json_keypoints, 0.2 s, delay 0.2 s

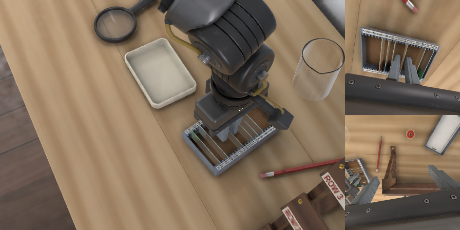R 575 -271 997, 0 0 -100, -1 -100 0, 110. L 527 -30 825, 0 0 -100, -100 6 0, 12. Camera 208 -283 1587, 31 38 -87, 76 -65 -2
{"right": {"points": [574.5, -270.6, 1116.8, 575.1, -205.7, 996.7, 574.3, -335.7, 996.9]}, "left": {"points": [526.2, -29.2, 944.7, 510.5, -28.8, 824.6, 542.5, -30.6, 824.7]}}

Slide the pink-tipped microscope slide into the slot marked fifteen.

{"right": {"points": [574.3, -270.4, 1117.1, 574.9, -205.6, 997.0, 574.2, -335.6, 997.2]}, "left": {"points": [525.8, -28.4, 962.8, 510.1, -28.2, 842.8, 542.0, -30.0, 842.9]}}
